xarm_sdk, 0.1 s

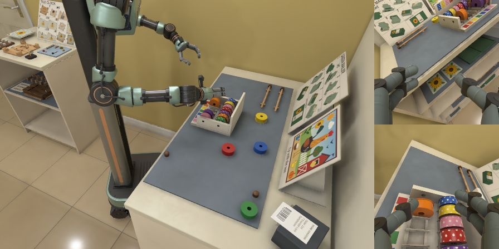R 453 -143 125, 61 65 -45, 78 -44 44, 56, tips 0 -37 145, 12 36 146, -12 36 147. L 385 240 121, 57 -67 -47, -81 -40 -43, 56, tips 0 37 146, 12 -36 147, -12 -36 147. Base. Camera 246 -1112 782, 6 75 -66, 100 -8 0
right.set_servo_cartesian([452.8, -142.8, 124.9, 135.4, -51.1, 98.3])
right.set_gripper_position(375)
right.move_thumb(0.0, -36.7, 145.4)
right.move_index(11.5, 35.8, 146.4)
right.move_middle(-11.5, 36.3, 146.8)
left.set_servo_cartesian([385.5, 239.6, 120.8, -137.7, -50.8, -99.2])
left.set_gripper_position(376)
left.move_thumb(0.0, 36.6, 145.6)
left.move_index(11.5, -36.2, 146.7)
left.move_middle(-11.5, -36.4, 147.0)
base.move(0.0, 0.0, 0.0)

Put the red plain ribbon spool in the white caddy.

right.set_servo_cartesian([453.2, -193.4, 138.2, 130.1, -44.1, 104.6])
right.set_gripper_position(394)
right.move_thumb(0.0, -39.3, 145.4)
right.move_index(11.5, 37.8, 146.4)
right.move_middle(-11.5, 38.3, 146.8)
left.set_servo_cartesian([385.5, 239.1, 121.0, -137.8, -50.7, -99.1])
left.set_gripper_position(372)
left.move_thumb(0.0, 36.5, 145.6)
left.move_index(11.5, -36.1, 146.8)
left.move_middle(-11.5, -36.0, 147.0)
